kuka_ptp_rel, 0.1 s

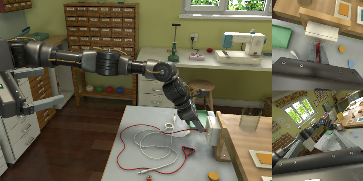R joints 78 36 -53 143 -45 -33 -46, 439 1 1232, 46 89 -8, 83 -45 -33, 110. L joints 83 20 -74 24 -54 -21 -86, 826 384 934, 56 12 -82, 21 -98 0, 11. Torso joints 723. Camera 826 -407 1468, -30 85 -44, 94 34 0

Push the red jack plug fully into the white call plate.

R: PTP_REL {A1 0.11, A2 0.13, A3 0.02, A4 0.25, A5 -0.04, A6 -0.06, A7 0.23}
L: PTP_REL {A1 -0.36, A2 1.44, A3 0.24, A4 3.72, A5 -0.79, A6 -1.41, A7 1.87}
L: GRIP(0.0)
